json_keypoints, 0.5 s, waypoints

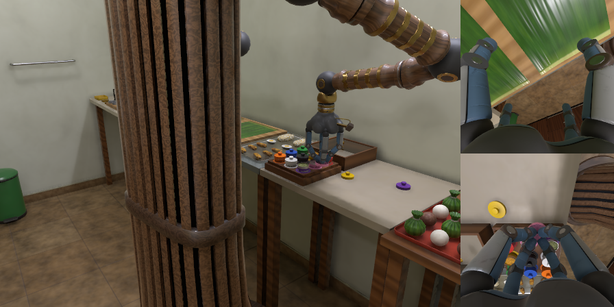R 487 -90 100, 0 0 -100, -57 82 0, 11, tips 0 -15 178, 15 0 178, 0 15 178, -15 0 178. L 616 736 164, 0 0 -100, 0 -100 0, 195, tips 0 110 179, 110 0 179, 0 -110 179, -110 0 179. Base. Camera -667 -751 581, 67 67 -34, 70 -71 -2
{"right": {"points": [486.6, -90.3, 220.4, 495.4, -102.8, 100.4, 477.9, -77.8, 100.4], "thumb": [0.0, -15.3, 177.8], "index": [15.4, 0.2, 178.1], "middle": [-0.3, 14.8, 177.8], "ring": [-14.8, -0.1, 178.0]}, "left": {"points": [616.7, 735.7, 283.9, 616.4, 628.2, 163.8, 616.6, 843.6, 164.1], "thumb": [0.0, 109.8, 178.8], "index": [109.9, 0.0, 178.8], "middle": [0.0, -109.8, 178.8], "ring": [-109.8, 0.0, 178.8]}, "base": [0.0, 0.0, 0.000]}

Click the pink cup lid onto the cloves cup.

{"right": {"points": [522.5, -37.9, 233.8, 528.3, -46.0, 113.8, 516.8, -29.7, 113.9], "thumb": [0.0, -2.5, 170.4], "index": [-3.8, 0.0, 166.6], "middle": [-0.2, -3.6, 166.4], "ring": [4.5, -0.2, 166.6]}, "left": {"points": [617.0, 736.7, 283.1, 616.7, 629.0, 163.1, 616.8, 844.4, 163.1]}}
